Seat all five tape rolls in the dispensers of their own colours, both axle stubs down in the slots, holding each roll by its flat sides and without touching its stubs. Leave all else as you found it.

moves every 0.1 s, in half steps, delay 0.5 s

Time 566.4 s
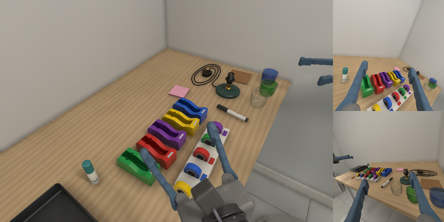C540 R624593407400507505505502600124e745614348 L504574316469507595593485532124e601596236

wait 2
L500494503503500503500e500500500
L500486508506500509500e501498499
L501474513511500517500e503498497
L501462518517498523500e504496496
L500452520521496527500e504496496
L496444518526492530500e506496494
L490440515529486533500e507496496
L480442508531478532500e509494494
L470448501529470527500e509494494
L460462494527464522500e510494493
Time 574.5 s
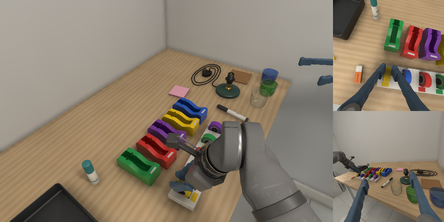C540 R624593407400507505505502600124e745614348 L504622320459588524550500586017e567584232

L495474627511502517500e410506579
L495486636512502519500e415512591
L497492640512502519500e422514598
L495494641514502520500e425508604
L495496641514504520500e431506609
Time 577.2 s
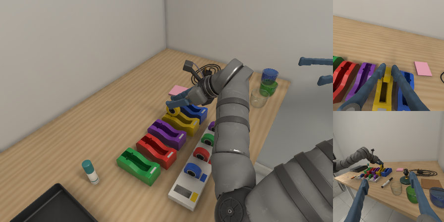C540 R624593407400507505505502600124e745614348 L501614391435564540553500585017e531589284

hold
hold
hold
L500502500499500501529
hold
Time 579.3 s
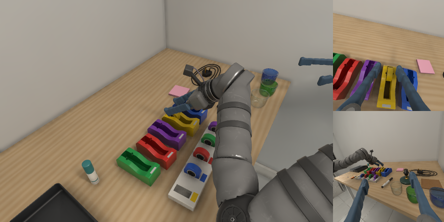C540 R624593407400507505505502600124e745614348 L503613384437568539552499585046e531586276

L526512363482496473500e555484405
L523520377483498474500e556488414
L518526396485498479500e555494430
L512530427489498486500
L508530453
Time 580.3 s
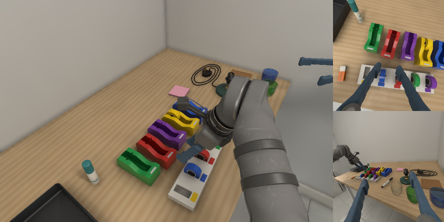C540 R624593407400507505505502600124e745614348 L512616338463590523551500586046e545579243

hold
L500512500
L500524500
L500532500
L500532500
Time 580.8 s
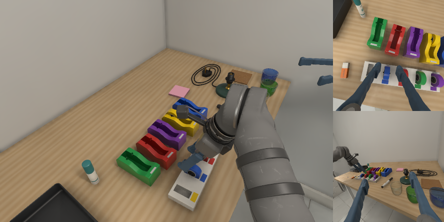C540 R624593407400507505505502600124e745614348 L512619335464591521550500587046e548579241

L500526500
L500518500
hold
hold
L500502500
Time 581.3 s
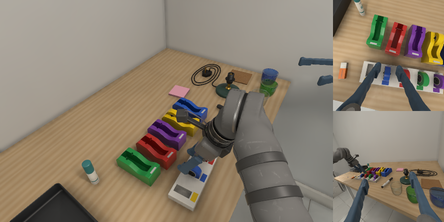C540 R624593407400507505505502600124e745614348 L512623335464591520550500587046e549581241

L500500500500500500462
hold
L500500500
hold
hold
hold
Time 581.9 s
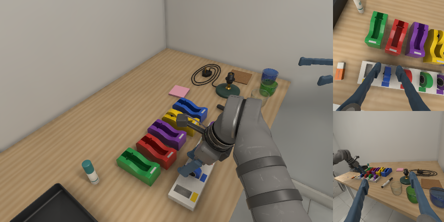C540 R624593407400507505505502600124e745614348 L512625335464591521550500587046e551582241

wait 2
L500490500
L500478500e494496503
L500458500
L500442503501500501500
L500422517503502503500
L499414537504502507500
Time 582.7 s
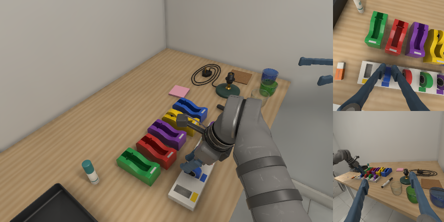C540 R624593407400507505505502600124e745614348 L512625335464591521550500587017e551582241

L500422575507504513500e414456555
L500442609510506516500
L501466636512508519500
L499480646515508519500e404454613
L501490644515508519500e416454615
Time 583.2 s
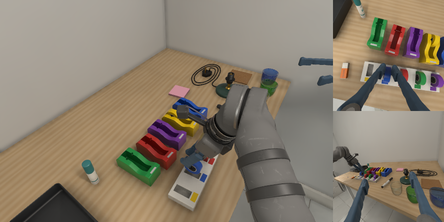C540 R624593407400507505505502600124e745614348 L512615336463590522550500586017e544577242

L502494640515508519500e433464615
L500496634514508517500e457494614
L500496632514508517500e486540612
L502498637514508517500e514578612
L505502646515510519500e532596616
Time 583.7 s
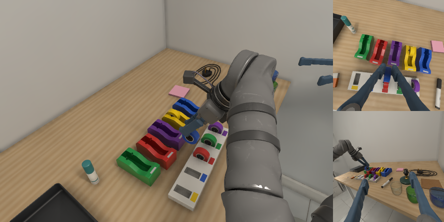C540 R624593407400507505505502600124e745614348 L512606359454584529554500584017e524567262

L507508644515510519500e541592614
L508516632514510517500
L507522605511508514500
L506528572508506511500
L505528542
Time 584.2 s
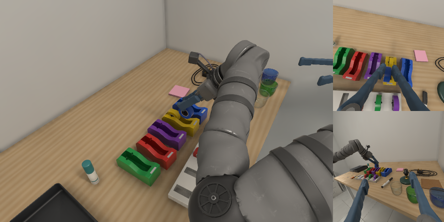C540 R624593407400507505505502600124e745614348 L511605385446575538557500582017e520573285

hold
L503510509
hold
hold
hold
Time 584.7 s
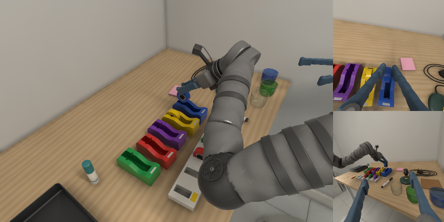C540 R624593407400507505505502600124e745614348 L512608406441567545560500580017e526583299

L500512500
L500522500
L500532500
L500534500
L500534500
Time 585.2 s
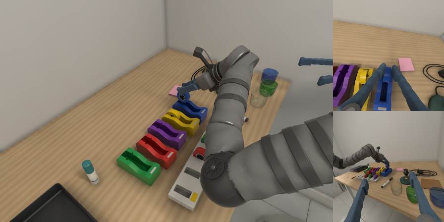C540 R624593407400507505505502600124e745614348 L512610408440565546561500579017e527585300

L501532499
L501530499
L501528499
L500520500
hold
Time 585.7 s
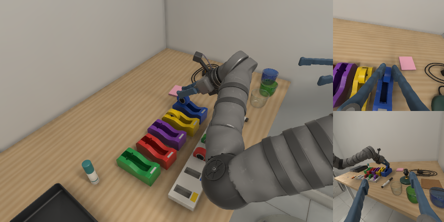C540 R624593407400507505505502600124e745614348 L512616409440565546561500579017e527586299

hold
hold
L500502500500500500529
hold
hold
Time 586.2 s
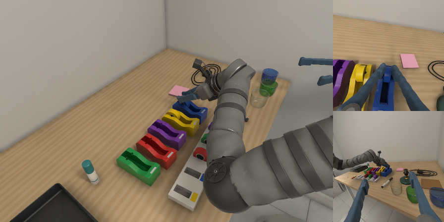C540 R624593407400507505505502600124e745614348 L512620408440566546561500579017e528586298

hold
hold
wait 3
L500492500
L500480500
L500464492499498499500
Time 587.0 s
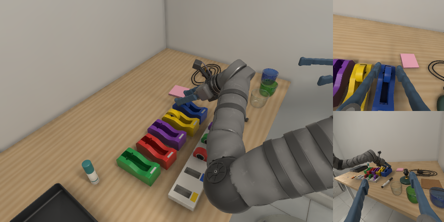C540 R624593407400507505505502600124e745614348 L512621408440566546561500579046e528586298

L502452473499498496500
L506452441494496491500
L511466405489494486500
L516482379486492480500e470450420
L517494363483492477500e467432406
L519502356482490476500e463412399
L518504355481490474500e467398398
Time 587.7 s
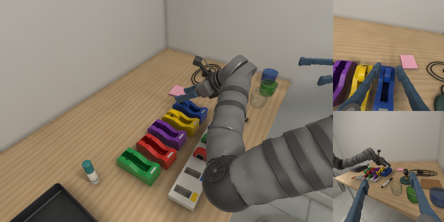C540 R624593407400507505505502600124e745614348 L512615406441566546561500579046e526584297

L520506355481490474500e490426395
L522508356481490474500e516460390
L522514365482490476500e538494393
L516522379482490479500e548510403
L510528404486492483500
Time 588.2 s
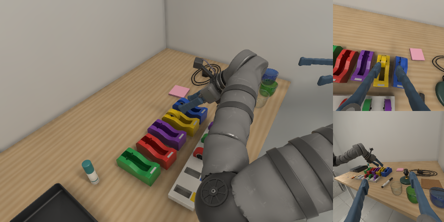C540 R624593407400507505505502600124e745614348 L516612382449577537557499582046e520570278

L507532435
L502528462
L502518482
hold
hold
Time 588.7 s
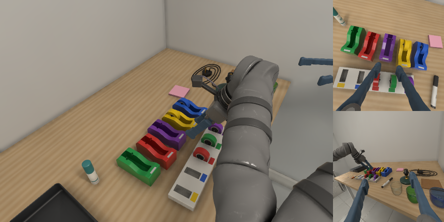C540 R624593407400507505505502600124e745614348 L520614356461589525552499586046e527568258

L501502499499500499500
hold
hold
hold
L499512501
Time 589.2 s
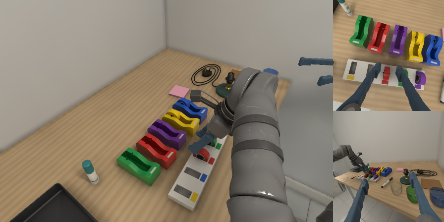C540 R624593407400507505505502600124e745614348 L520618349463590522550500586046e530570253

L499522501
L500532500
L500532500
L500526500
L500518500
L500510500
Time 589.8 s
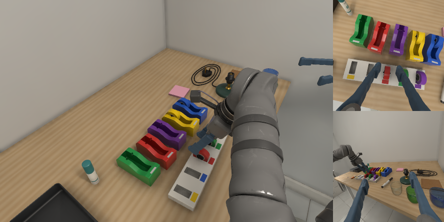C540 R624593407400507505505502600124e745614348 L520619349464591521550500586046e530570253

hold
hold
L500502500500500500462
hold
hold
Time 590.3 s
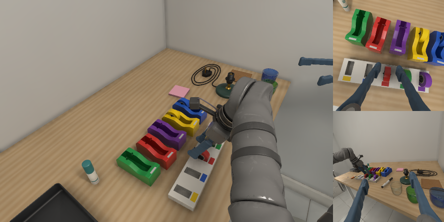C540 R624593407400507505505502600124e745614348 L520625349464591521550500586046e532572253

hold
hold
hold
hold
hold
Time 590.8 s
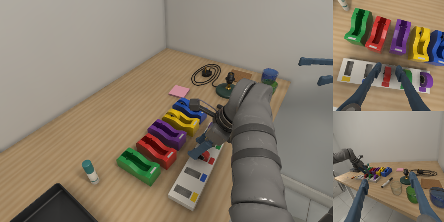C540 R624593407400507505505502600124e745614348 L520625349464591521550500586035e532572253

L500490500
L500480500
L500464500
L499452501e486482505
L487436504501502504500
L470428507504504507500
L440434516510506516500
L413450523515510521500
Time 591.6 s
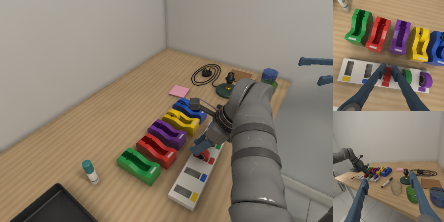C540 R624593407400507505505502600124e745614348 L520624349464591521550500586017e532572253

L392468530518510527500
L382482531521512530500
L378492532522512531500
L378498532522514531500e545548486
L388502528521512530500
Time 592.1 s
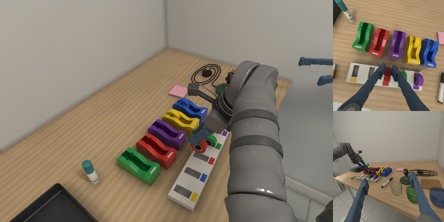C540 R624593407400507505505502600124e745614348 L515611351460588525552500585017e530569253

L403506524517510526500
L430510517512506519500
L455514511
L476514507503502506500
hold
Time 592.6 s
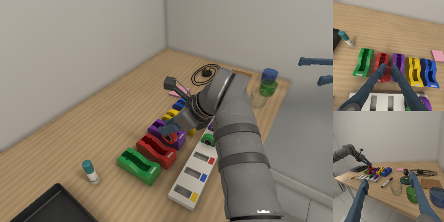C540 R624593407400507505505502600124e745614348 L492608357448575540559499580017e538577250

hold
hold
hold
L501510499
L501520499
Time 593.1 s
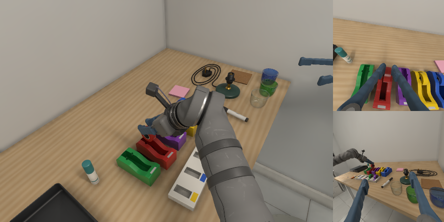C540 R624593407400507505505502600124e745614348 L480610360442567546562500578017e540580250

L501532499
L500536500e514516500
L500534500e514516500
L500532500e514516500
L500530500e511512500
L500528500e510510502
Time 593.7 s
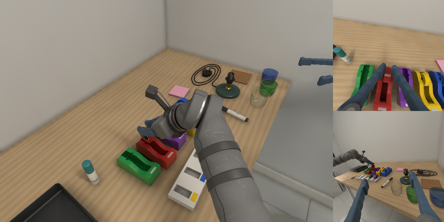C540 R624593407400507505505502600124e745614348 L480613360442567546562500578017e541580250

L500520500e507508499
Le506504500
hold
hold
L500502500500500500529
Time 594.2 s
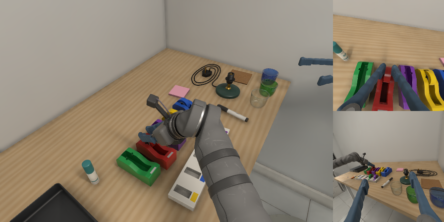C540 R624593407400507505505502600124e745614348 L480619360442567546562500578017e543583250

hold
hold
hold
hold
hold
L500498500
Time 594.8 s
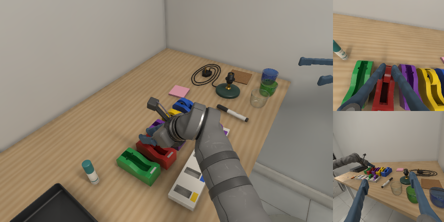C540 R624593407400507505505502600124e745614348 L480621360442567546562500578026e543584250

L500486500
L503472500
L518456502497500497500
L542450503496498493500
L578458505492494489500e480494517
L612474509488490481500e476500532
L636490510483488477500e468502548
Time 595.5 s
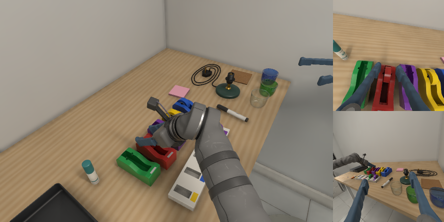C540 R624593407400507505505502600124e745614348 L480620360442567546562500578046e543584250

L644498510482488473500e458498560
L646504509481486474500e450494571
L644510508481486474500e448490581
L629516506482488476500e452490580
L607524504483490480500e464494572
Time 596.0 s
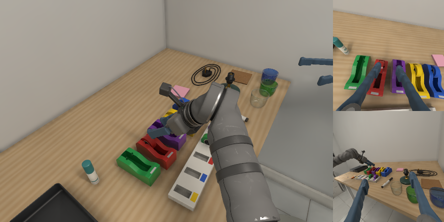C540 R624593407400507505505502600124e745614348 L496612361446574540559499581046e539582254

L576528504489494486500
L551530504493496490500
L527522502
hold
hold
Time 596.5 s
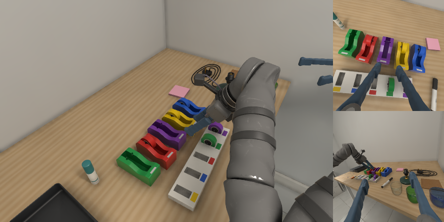C540 R624593407400507505505502600124e745614348 L521614363455585528552499585046e532581265

hold
hold
L500512500
L500524500
L500534500
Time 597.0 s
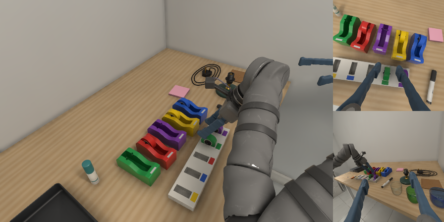C540 R624593407400507505505502600124e745614348 L529618363459588524550500587046e530582272

L500534500e520520489
L500526500
L500518500
L500510500
hold
hold
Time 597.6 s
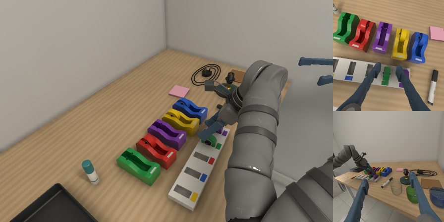C540 R624593407400507505505502600124e745614348 L529621363460588524550500587046e531584271

L500500500500500500462
hold
hold
hold
hold
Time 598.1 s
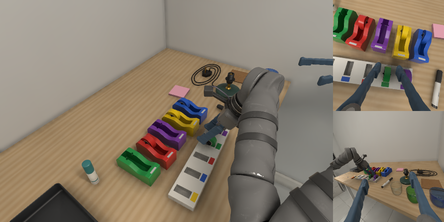C540 R624593407400507505505502600124e745614348 L529625363460588524550500586046e533586270

hold
hold
hold
hold
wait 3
L500492500
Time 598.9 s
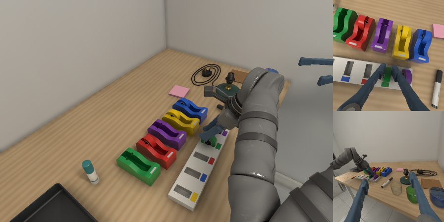C540 R624593407400507505505502600124e745614348 L529625363460588524550500586017e533586270

L500480500
L499462499
L499446499e474476514
L489428497501502504500e469464511
L473416493503502506500e467456501
L442422484506502511500e488466473
L411436475508502514500e516492448
L389460469510502516500e550524431
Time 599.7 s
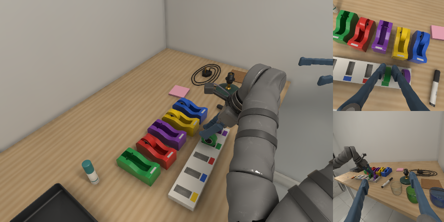C540 R624593407400507505505502600124e745614348 L529620363460588524550500586017e531583271

L373478464511502517500e569542427
L366490460511502520500e576546432
L363496457511502523500e573540437
L363496457511504523500e566530447
L365498459511504523500
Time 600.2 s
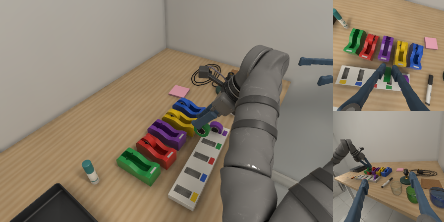C540 R624593407400507505505502600124e745614348 L517606360455585528552499585017e530579265

L365502459512504521500
L369506460512502521500
L382514464512502519500e536516479
L401522470510502516500e530518488
L431528478507502513500
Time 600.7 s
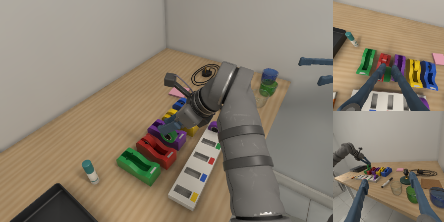C540 R624593407400507505505502600124e745614348 L494605353447577535554499584017e541585255

L456530487
L480524494
hold
hold
hold
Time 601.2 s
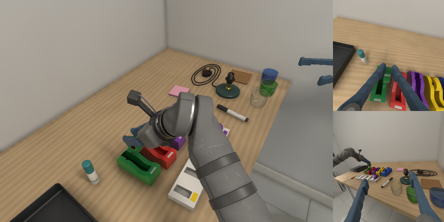C540 R624593407400507505505502600124e745614348 L470607346439568541556500583017e548588250

hold
L500510500
L501520501
L501530501
L501534501
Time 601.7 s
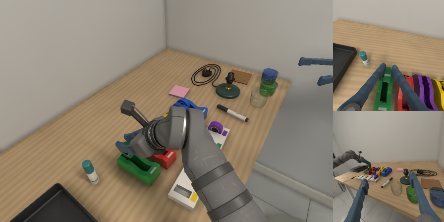C540 R624593407400507505505502600124e745614348 L466610345437565542556500583017e551590249

L500534500
L500532500
L500530500
L500528500e513512504
L500522500
hold
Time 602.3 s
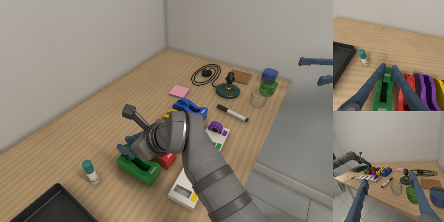C540 R624593407400507505505502600124e745614348 L466615345437566542556500583017e552591249

hold
L500502500
hold
hold
L500502500500500500529
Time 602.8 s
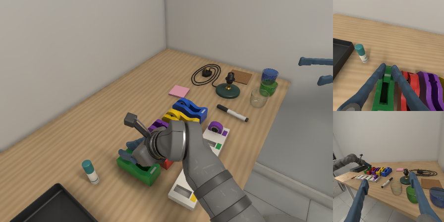C540 R624593407400507505505502600124e745614348 L466620345437566542556500583017e554593250

hold
hold
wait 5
L500492500
L500482500
L507466504
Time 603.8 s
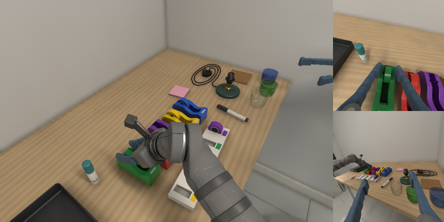C540 R624593407400507505505502600124e745614348 L466621345437565542556500583046e554593250

L524452510499500499500
L549452522497498497500e491500508
L582464535497498494500e500514520
L605480548497496494500e507526530
L619490554496496493500e509532535
L624496555496496493500e509536544
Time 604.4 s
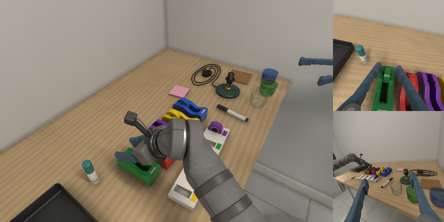C540 R624593407400507505505502600124e745614348 L467616345437565542556500583046e553592250

L625498557496498493500e511540554
L625500557496498493500e513544565
L627502555496498493500e520550575
L627502555494498491500e527554588
L627502555494496491500e541560600
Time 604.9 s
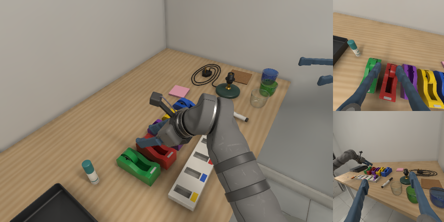C540 R624593407400507505505502600124e745614348 L487612354439569539554500584046e554596255

L625502557494496491500e556562610
L625504557e576562613
L617510554496498493500e582554602
L604518547496498493500
L580524536
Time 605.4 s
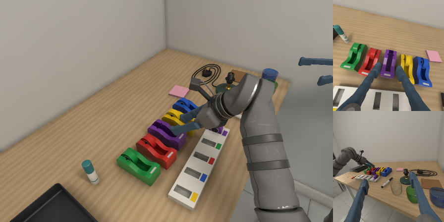C540 R624593407400507505505502600124e745614348 L512612365441573536552500585046e559606269

L555528525
L531524515
L515516507
hold
hold
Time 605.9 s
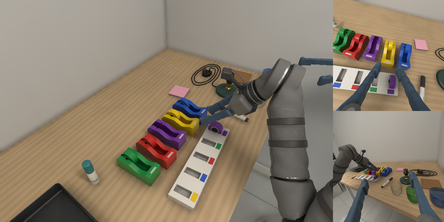C540 R624593407400507505505502600124e745614348 L533614374444576533551500586046e570615286

hold
hold
L499512499
L499524499
L499532499
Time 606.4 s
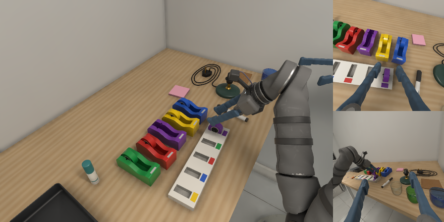C540 R624593407400507505505502600124e745614348 L538618377444576533550500586046e574617288

L500532500
L501526501
L501518501
L500512500
hold
hold
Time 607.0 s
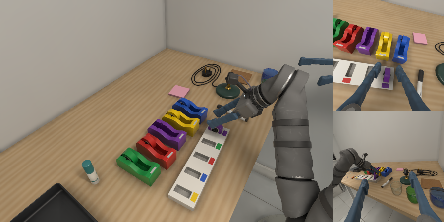C540 R624593407400507505505502600124e745614348 L538622377444576532550500586046e572615285

L500500500500500500462
hold
hold
hold
hold
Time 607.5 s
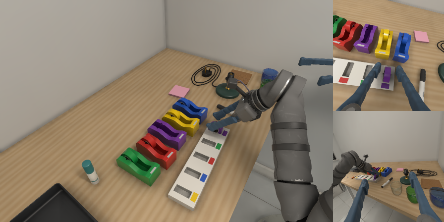C540 R624593407400507505505502600124e745614348 L538624377444576533550500586046e571615283

hold
hold
hold
L500490500
L500480500
L500460500
